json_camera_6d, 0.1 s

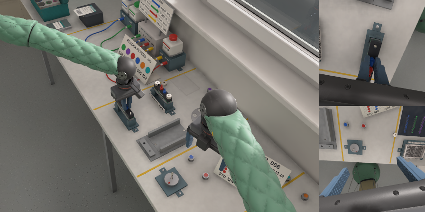R 136 143 930, -4 67 74, 75 51 -42, 110. L -137 1 1324, -4 67 74, -84 38 -38, 11. Camera 1072, 4 -67 -74
{"right": {"position": [0.136, 0.143, 0.930], "rotation": [0.657, -0.538, 0.529, 0.753, 0.506, -0.420], "gripper": 0.110}, "left": {"position": [-0.137, 0.001, 1.324], "rotation": [0.535, 0.637, -0.554, -0.844, 0.375, -0.384], "gripper": 0.011}}

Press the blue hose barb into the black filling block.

{"right": {"position": [0.135, 0.143, 0.929], "rotation": [0.656, -0.538, 0.529, 0.753, 0.507, -0.420], "gripper": 0.110}, "left": {"position": [-0.137, 0.007, 1.329], "rotation": [0.535, 0.641, -0.550, -0.844, 0.370, -0.389], "gripper": 0.000}}
